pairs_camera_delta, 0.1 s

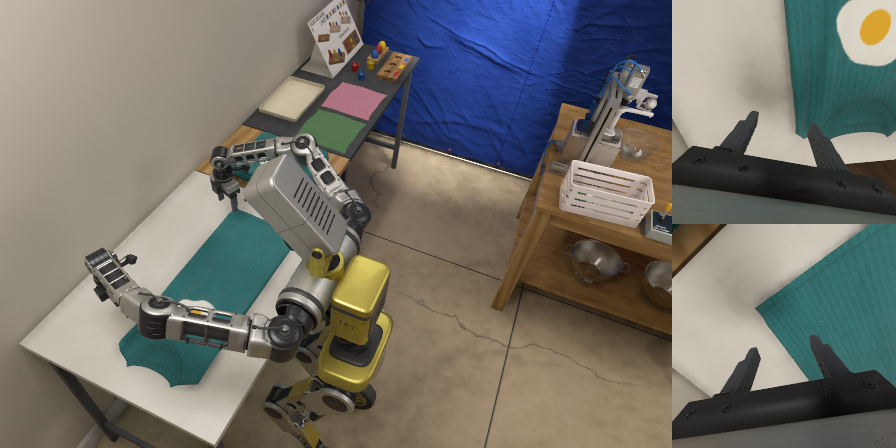R -392 -78 1806, -4 68 73, 71 53 -46, 70. L -641 243 1491, -3 68 73, 71 53 -46, 69. Base. Camera 1385, 4 -68 -73

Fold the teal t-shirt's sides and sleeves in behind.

R: position x=+11 y=+18 z=-16 rotation rx=-0.2 ry=+3.2 rz=+3.4 | L: position x=+10 y=-8 z=+9 rotation rx=-0.2 ry=+3.2 rz=+3.4
